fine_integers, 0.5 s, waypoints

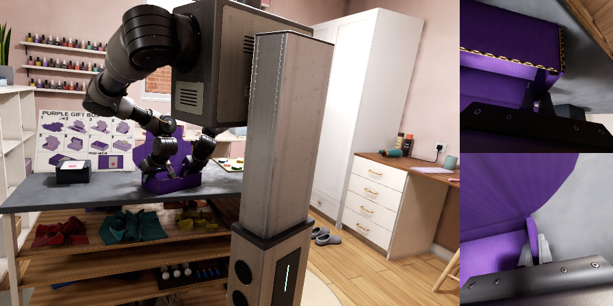R 516 -121 828, 57 3 -82, 6 -100 1, 9. L 501 88 841, 59 4 -80, -6 100 0, 9. Base. Camera -510 582 1238, 71 -67 -23, -67 -74 9
51576,-12091,82809,-29877,-895,-9395,943,50081,8832,84098,-746,25053,288,911,0,0,0

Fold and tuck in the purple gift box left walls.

51632,-12142,82848,-29912,-755,-9432,0,50248,8600,83630,-774,25195,484,406,-12,0,-12
